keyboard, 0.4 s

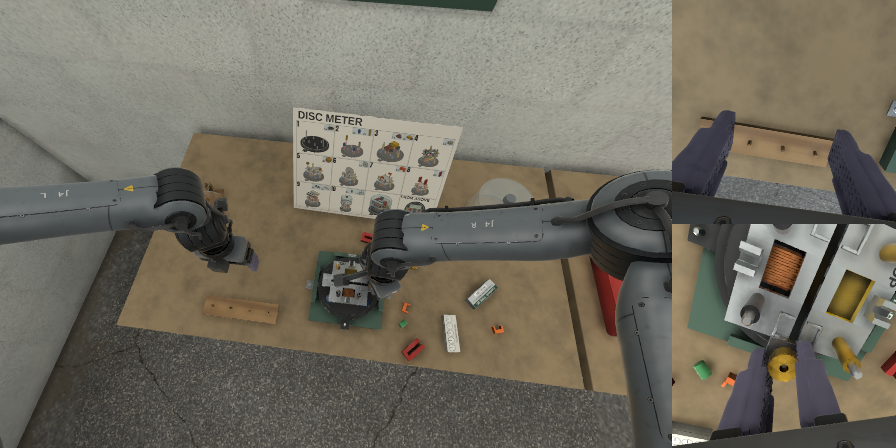R 94 736 164, 0 100 0, -41 0 91, 22. L -234 688 206, 0 100 0, 99 0 -12, 74. Base. Head 7 66. Camera 833, 0 91 41, 100 0 0

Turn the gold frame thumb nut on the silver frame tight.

R> r1 e51 x10
